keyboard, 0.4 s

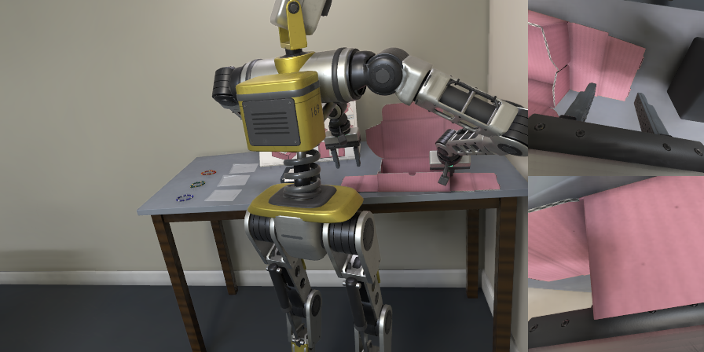R 510 547 1225, 24 71 66, -94 0 35, 2. L 205 491 1307, 12 98 14, -94 6 35, 60. Base. Camera 571, -6 35 94, 98 17 0

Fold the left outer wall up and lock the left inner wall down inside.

R> x2 L> a6 f17 w1 k1
